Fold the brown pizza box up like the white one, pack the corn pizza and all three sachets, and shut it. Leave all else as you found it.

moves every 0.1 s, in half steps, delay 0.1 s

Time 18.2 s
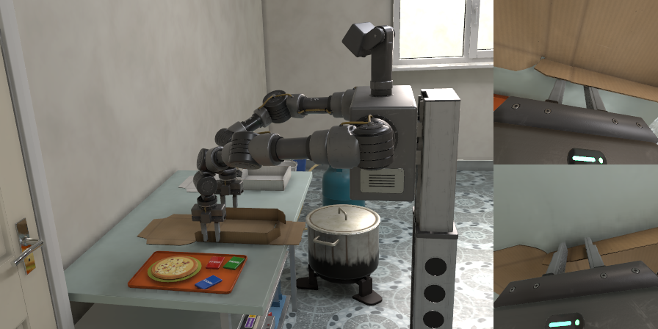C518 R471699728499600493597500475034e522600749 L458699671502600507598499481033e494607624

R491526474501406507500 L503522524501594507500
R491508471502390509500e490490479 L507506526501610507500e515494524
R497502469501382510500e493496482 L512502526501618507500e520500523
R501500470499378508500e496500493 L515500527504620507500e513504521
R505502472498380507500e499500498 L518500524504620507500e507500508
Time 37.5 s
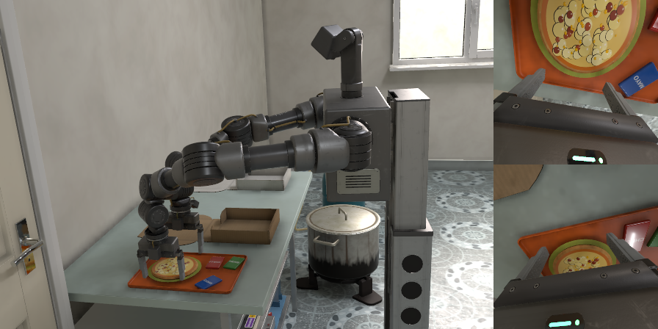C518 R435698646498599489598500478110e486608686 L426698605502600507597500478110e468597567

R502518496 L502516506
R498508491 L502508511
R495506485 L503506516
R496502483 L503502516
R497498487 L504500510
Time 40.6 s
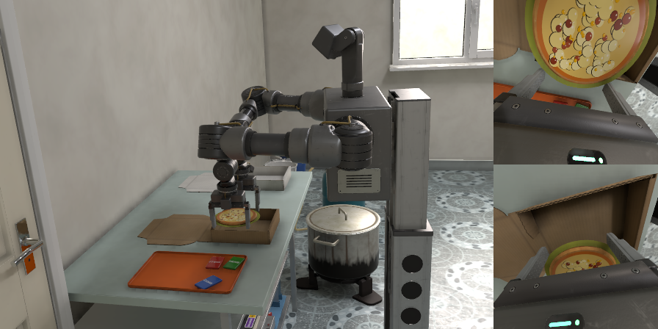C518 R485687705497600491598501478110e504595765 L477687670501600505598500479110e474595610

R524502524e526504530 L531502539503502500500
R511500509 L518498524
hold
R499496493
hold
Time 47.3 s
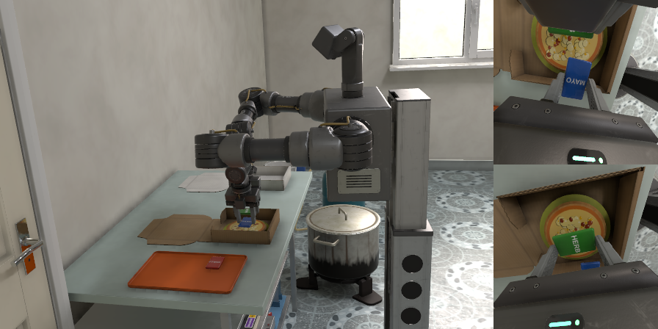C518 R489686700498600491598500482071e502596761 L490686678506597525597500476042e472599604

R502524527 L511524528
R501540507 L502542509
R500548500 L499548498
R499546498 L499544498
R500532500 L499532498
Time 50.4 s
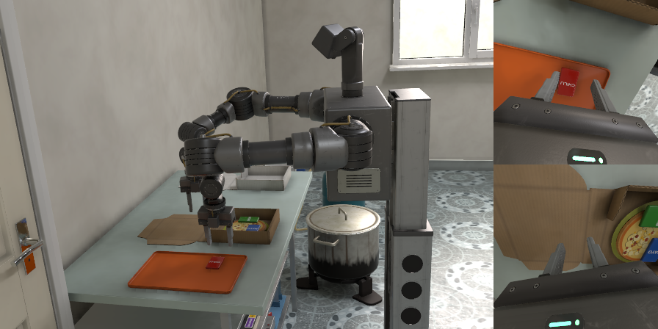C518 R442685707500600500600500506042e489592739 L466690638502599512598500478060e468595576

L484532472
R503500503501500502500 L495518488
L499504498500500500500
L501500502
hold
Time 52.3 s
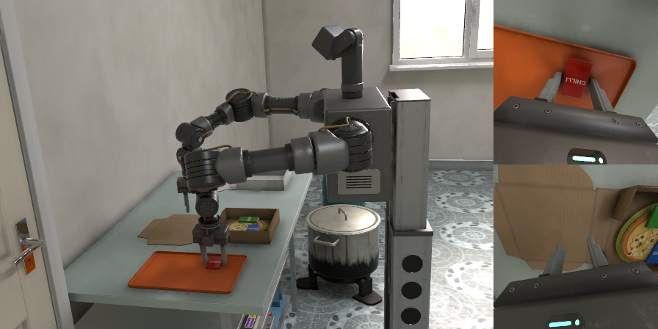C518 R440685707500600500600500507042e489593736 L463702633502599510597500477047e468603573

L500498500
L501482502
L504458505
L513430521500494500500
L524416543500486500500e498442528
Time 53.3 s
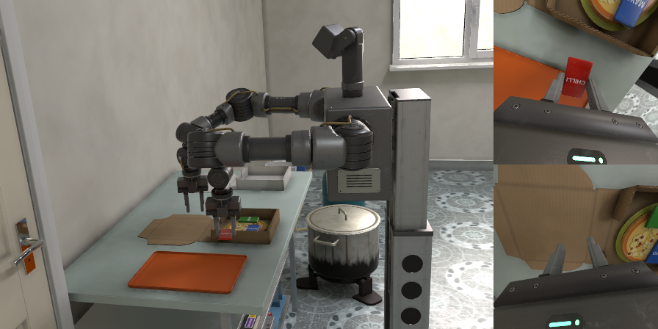C518 R440685707500600500600500507042e489593736 L472685650500599511600501492042e469594589

L530510550
L515506527
hold
hold
hold
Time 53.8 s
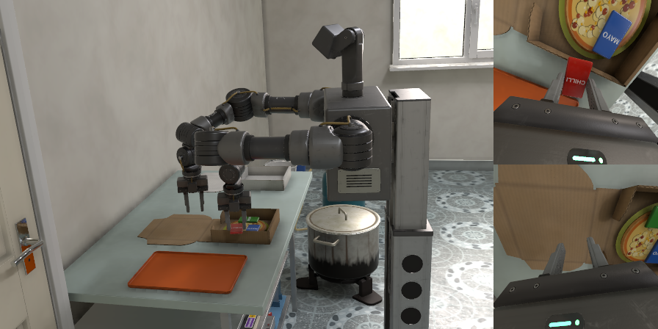C518 R440685707500600500600500507042e489593736 L480686665500599510600500500042e471597601

hold
hold
L500500497500498500500
hold
hold
L500500500
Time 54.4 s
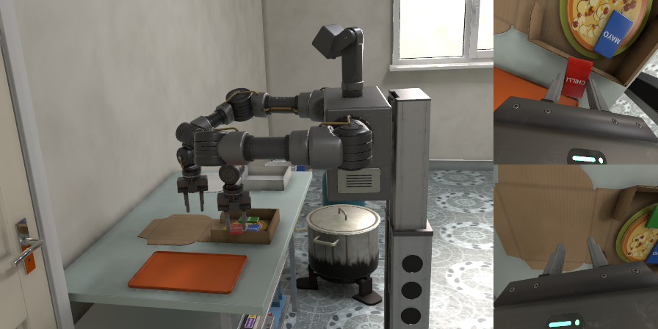C518 R440685707500600500600500507042e489593736 L480687664500599510600500501042e471597601

hold
hold
B502500495
B507500481
L500500503 B513500463
R500502506 B518499451
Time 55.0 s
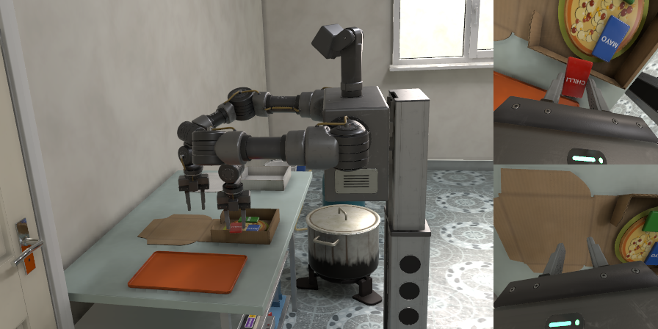C518 R442685713500600501600500503042e490593739 L480686668500599511600501496042e469597604

R499504508 B521499447
B520499451
B515500463
R502496493 B507500479
hold
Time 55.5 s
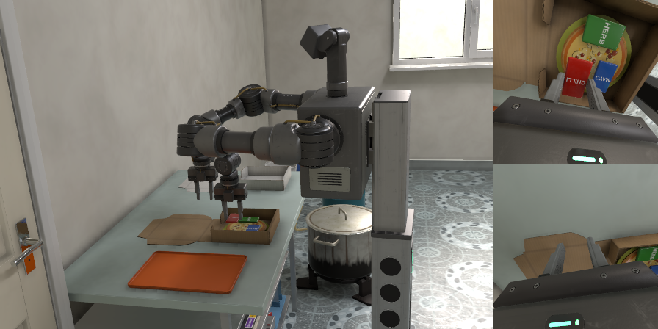C518 R447686740500600500599500486042e501593757 L477687690502599510598500479042e456597628

R502496493
L502498496
hold
hold
hold
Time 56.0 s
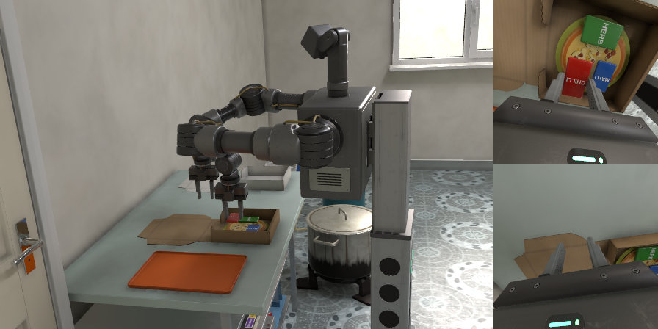C518 R448685740500600500599500485042e501593758 L477687689502599510598500479042e455597629

hold
hold
hold
L500504500
L498522501
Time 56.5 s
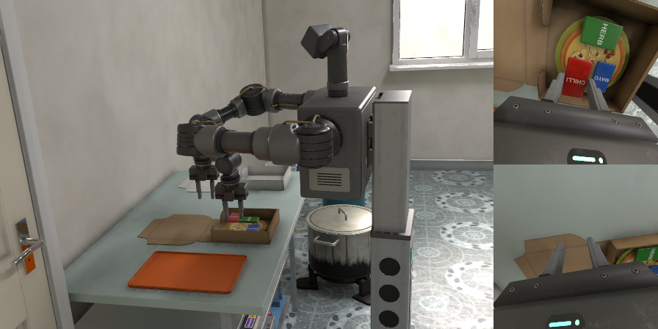C518 R448685740500600500599500485042e502593758 L478687689502599510598500479042e455597629

L498540501
L498548501
L500546500
L500534500
L502520499
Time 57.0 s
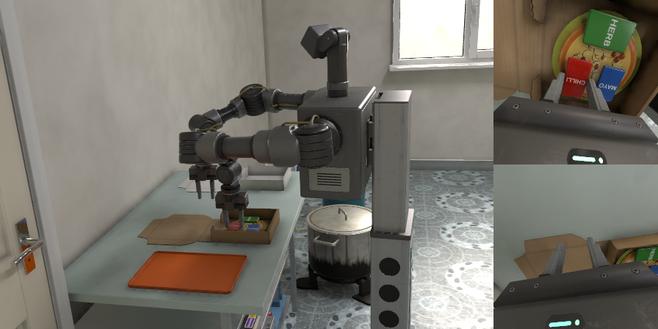C518 R448685740500600500599500485042e502593758 L477697690502599510598500479042e456604630

hold
hold
L500502500
hold
hold
L500500500
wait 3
L500500500500500500512
hold
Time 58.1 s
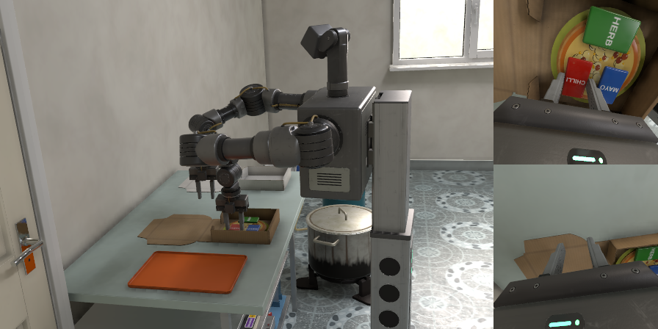C518 R448685740500600500599500485042e502593758 L477698690502599510598500479042e456605630

hold
hold
L500492500
L500472500497502500500
L490448498496502501500
L471424494493502504500
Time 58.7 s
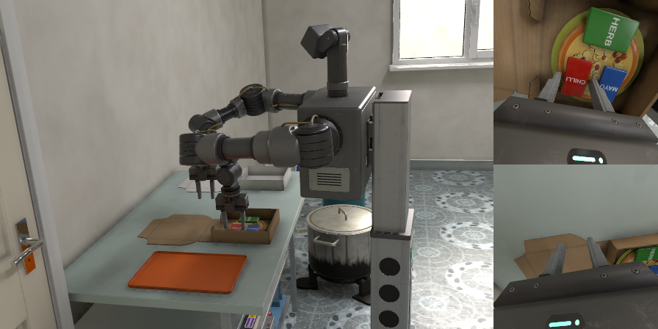C518 R448685740500600500599500485042e502593758 L477696690502600510598500478054e456604630

R497500503 L443424480491502505488e494424490
R488502505503500500500 L411446458491504505500e484434466
R478506511504500502500 L388478438491504505500e477460449
R466514516507500502500 L379496430491504505500
R459522520508500503500 L374508434490504506500
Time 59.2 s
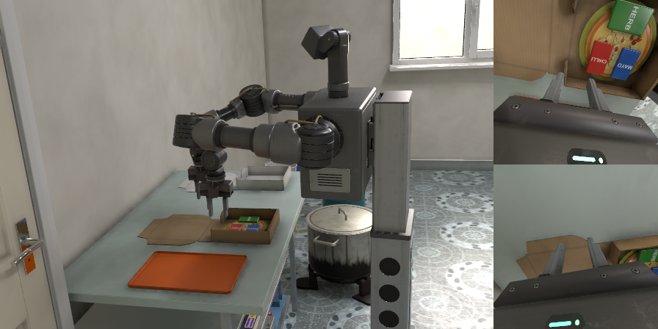C518 R446686741499600502599501485042e500593756 L461682682498600503597502476042e453590625

R462532520508500503500 L378526447490504506500
R468536518508500503500 L381542463491504505500
R479538513508500503500 L389554479491502505500
R487534506508498503500 L407558493491502505500
R493526504 L433552502494502505500
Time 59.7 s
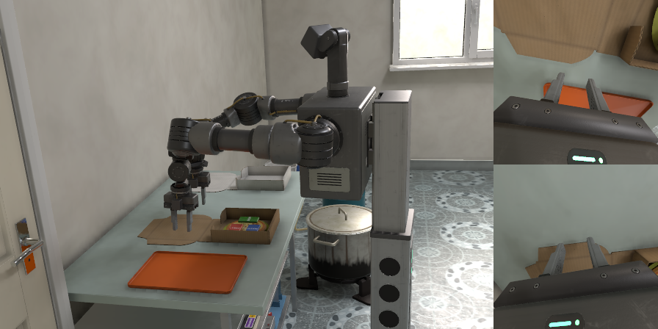C518 R438693746497600508599504485042e495600746 L430689670494600495596504473042e451593622

R497516503 L458536507497502505500
L481518506
L494506502
hold
hold
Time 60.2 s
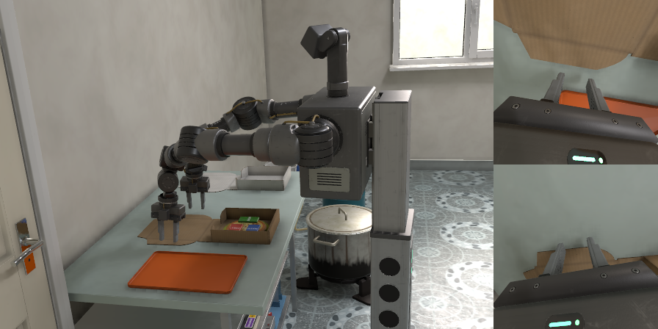C518 R437697746496599511599505486042e495603744 L420697670492599492596505471042e456601630

R500500500
hold
hold
L503500500
hold
hold
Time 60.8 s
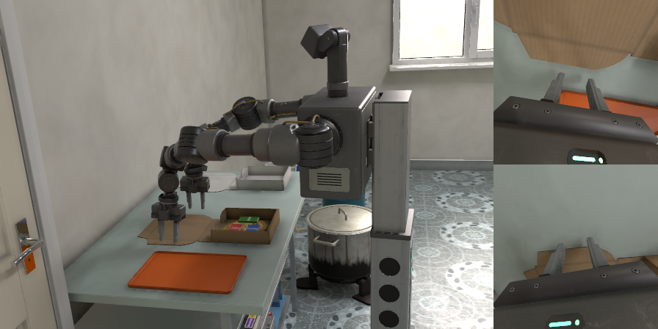C518 R436697746496599511599505486042e495603744 L420697670492599492596506471042e455601630

hold
R501520502501502492500 L500518500496500493500
R500536500500502487500 L500534500495498488500
R499534496 L501534502496500490500
R497518497500500497500 L498520501
R499508490 L504508510500500500500
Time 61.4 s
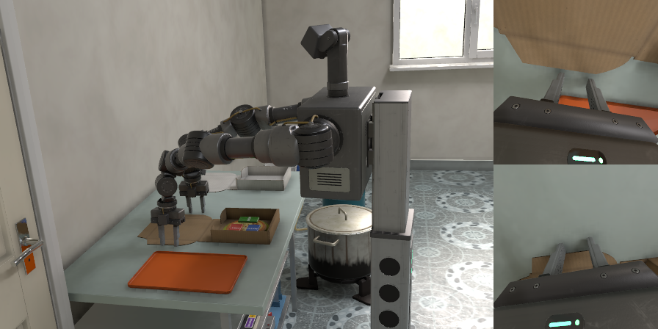C518 R436702746502599510599500485042e492609735 L420702670498599489596499472042e460607636

R500504484 L506502516
R500502484504498510500 L505498515502500511500
R498498489507496520500 L499496508504504523500
R496494490508494533500 L499490508506506534500e460460442
R496492490508492540500 L501488507508508540500e467464452
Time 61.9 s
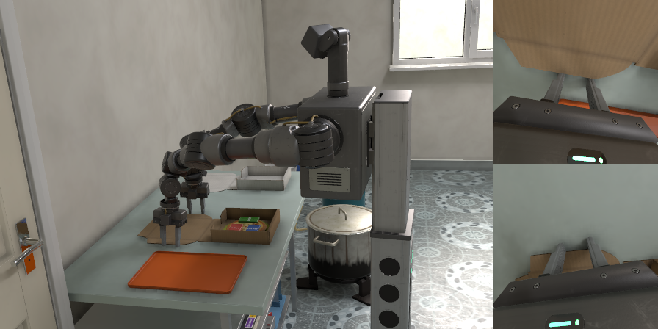C518 R436703745496599514599507486042e494608741 L420703672490599490596507472042e459607634

R495492491505494543500 L501488510511506541500
R494492490503498540500 L500490513513502536500
R494494487501512528500 L503492516509488526500
R494496481500524516500 L506494519507476515500
R493494474498522507500 L508494525505476506500
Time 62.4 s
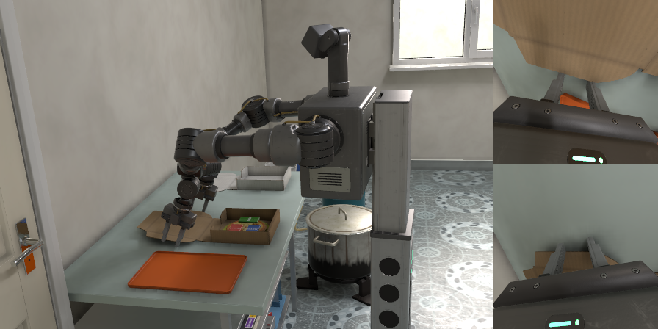C518 R436700745466592522592537486042e503605759 L420700672460591494589538474042e454602627

R491492463493514504500 L509490532508486501500
R490488458473504502500 L512486535526496488500
R490486455448498500500 L514486538548502477500
R489496451425490493500e540510555 L517496544565508462500
R491514453419484486500e526528530 L517514544567516452500e461528370
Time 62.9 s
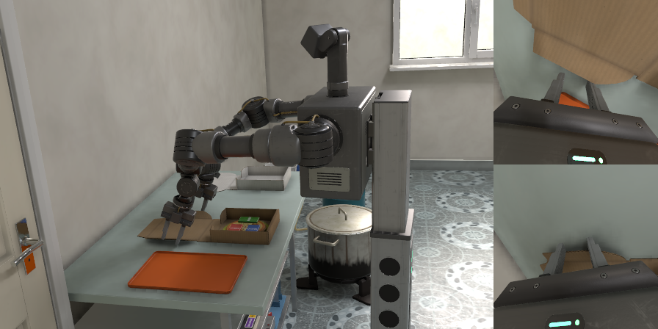C518 R436699744468592520589537474041e505605762 L420699673462592496592537487042e452602622

R491528453445480479500 L515526545541520456500
R489532459482482476500 L508528543506520471500
R491518471519488476500 L505516533474512485500
R496514480540494479500 L503510521454504495500
R495502488547498484500 L502500511450500503500
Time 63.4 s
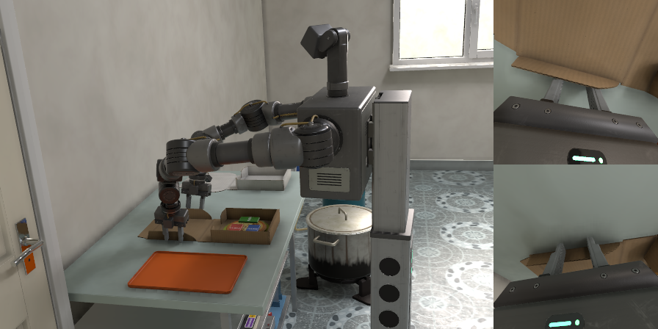C518 R435702736487598483597509477042e500608754 L422702681495598521598510480042e450606616

R498498491541500486500 L502496509459500504500
R499500496519500491500 L504498507480500501500
R499502496496500495500 L502500506503500495500
R500504503466500500500 L500504497531500487500
R500504506444498503500 L501504492552500481500
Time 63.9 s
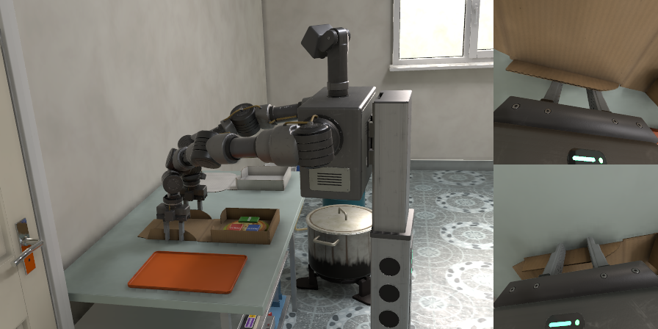C518 R434702735497600505598504479042e492608736 L423702682495600496598504478042e464609641

R502500514433498508500 L498500486565502481500
R503496519428500512500 L497494481571502481500e443532309
R513488534441500509500e524530543 L499492477562496486500
R525476550466496498500 L504494480540490492500
R538460547488494492497 L509496489523488496500
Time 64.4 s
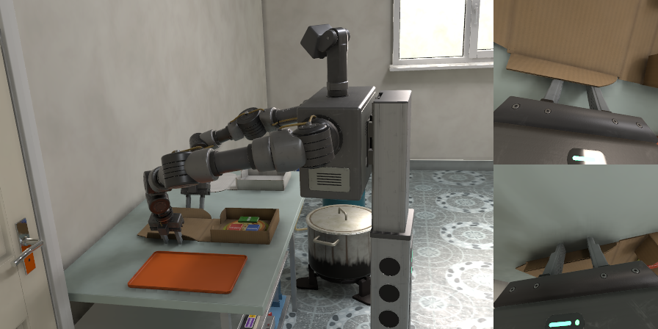C518 R435702739491589455598499479042e499615750 L422702678509589545598500480042e447613599

R549446526 L509496492514486498500
R563438506 L511498491513486500500
R577440489501500502500 L512498492511488498500
R589448478e609492620 L509500492511488498500
R602456468500500503500e613512603 L508498493510490499500
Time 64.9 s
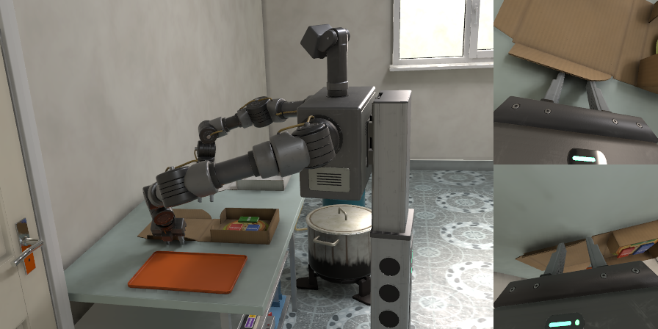C518 R448690744495586450598495481039e511606770 L424702676505581559600500491042e447618584

R617466455500502503500 L505500493507494499500
R630476443501502504500 L500496500503498500500
R638490436
R635494433500502503500
R635500430e578514533
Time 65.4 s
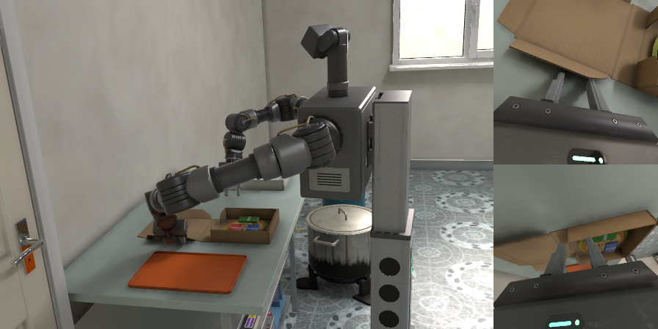C518 R474682734491587451598498480039e539610791 L425701675502578563600500496042e448621580

R633504430498502501500e569512525
R627510433498500501500e558516518
R615514440e543520510
R588516455
R560514469
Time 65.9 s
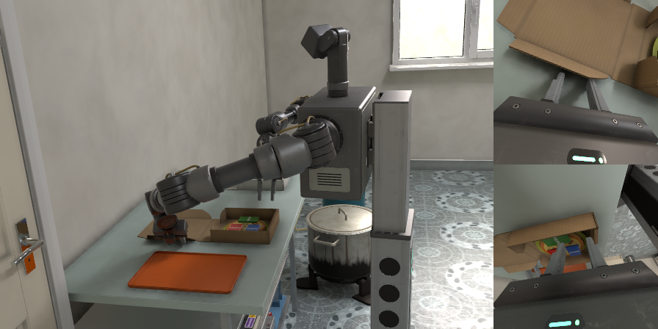C518 R510683717489587452598501479039e555614797 L425701675502578563600500496042e448621580

R528508484
hold
hold
R497524487500500500497
R493548474500500500485
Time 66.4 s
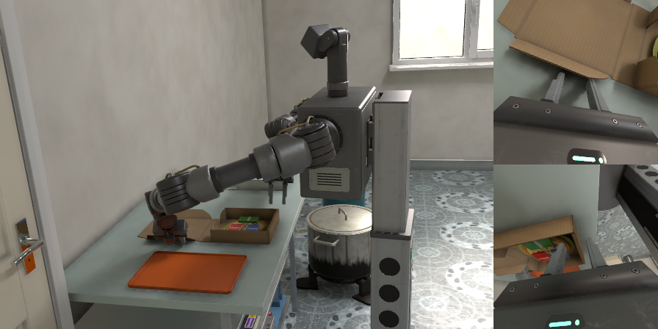C518 R517685713489587451598500479039e558616797 L425701675502578563600500496042e448621580

R492556467 L498500501
R492546472500502500473 L498500504503502500500
R495526485 L502490511515510505500
R500508497500500500500 L506478519528518510540
R501504502 L509464519537528515540
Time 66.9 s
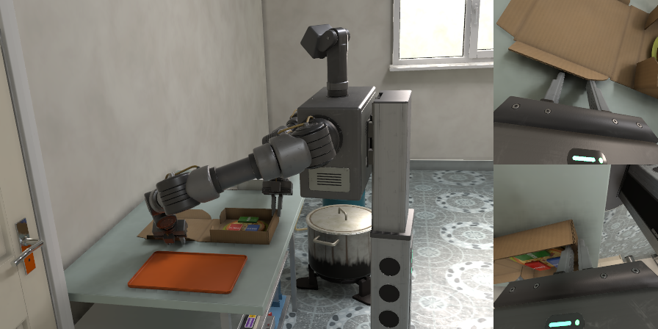C518 R516695707489586451598500478009e553625793 L425701676503576565600502493042e448621579

L512452516540536518540
L512446514541540526539
L513442518542544533500
L530450522542556548500
L552462524541564560500e495490515
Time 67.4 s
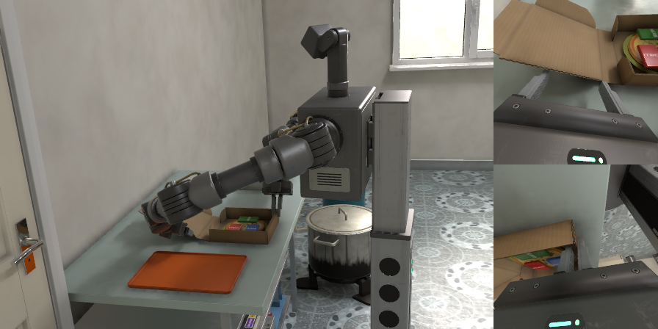C518 R516695707488587451597500477009e553625793 L428689680514552584591527468097e450624573

L577474513539560554500e497490505
L591480495528550539500
L595476484500538521500
L582466479468526509500
L582456479442520503500
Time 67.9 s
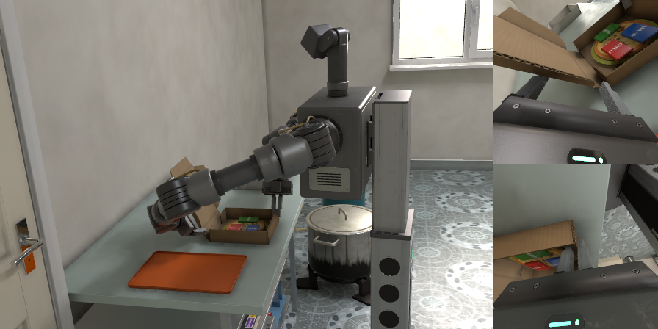C518 R516695707489587451598500478009e553625793 L446682681537540584551566446097e448620573

L585452476425518502500
L587448475409520505500e490338620
L580446473400522510500e513330668
L565440478396518514500
L554436483398512514500
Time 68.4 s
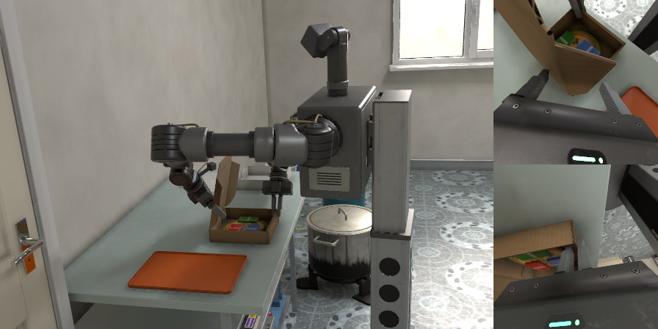C518 R516695707489587451598500478009e553625793 L467670675546581535536519409097e445585593

L532452491431504512500
hold
L499498496
hold
hold
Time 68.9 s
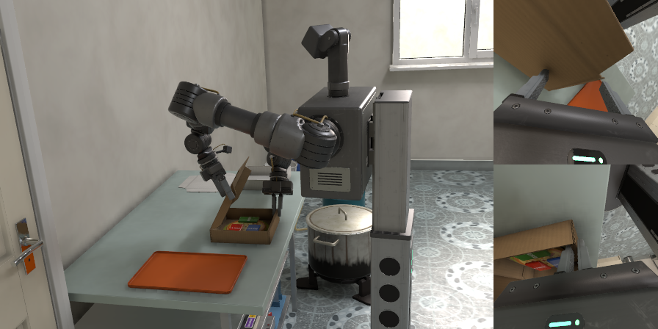C518 R516695707489587451598500479009e553625793 L475661673540591491532477408097e456568621

hold
R501500502500500500500
L500500500
hold
hold
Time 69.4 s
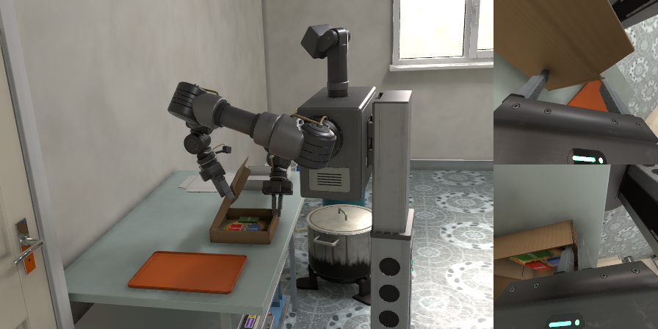C518 R516695707489587451598500479009e553625793 L474661673540591491532477408097e456568621

R500500500500500500517
hold
hold
hold
R500498500
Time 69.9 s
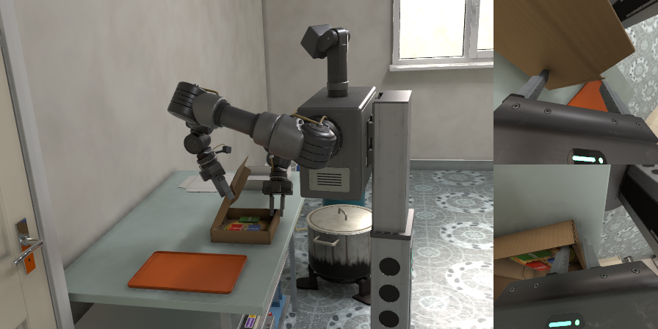C518 R516695707490587451598500479026e553625793 L474661673540591491532477408096e456568621

R501486507 L502502499497498500500
R503470516 L500504497497496500500
R508450543502494499500 L502504496496494498500
R513434570505488496540 L503504495497492500500
R514426599511470491540 L503504495497492500500
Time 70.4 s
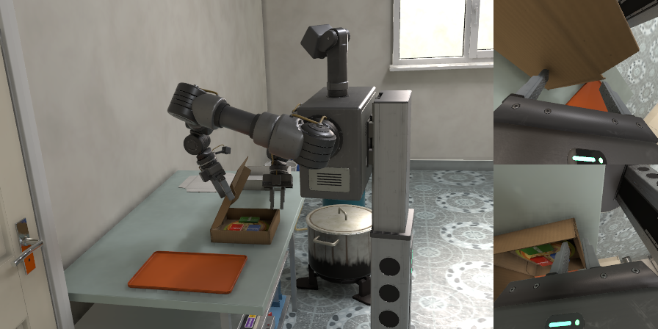C518 R517688713491587452598500482026e555620796 L474661672541591491534475409097e455568621

R513426616515452484540e503412516 L503504495497494500500
R488428614517440480540e448396498 L502504496494494500500
R453428602519438479540e401382474 L500506497494494500500
R414440559519438479540e342374430 L499506496497494500500
R387452513521438479528e308372388 L500506494497492500500
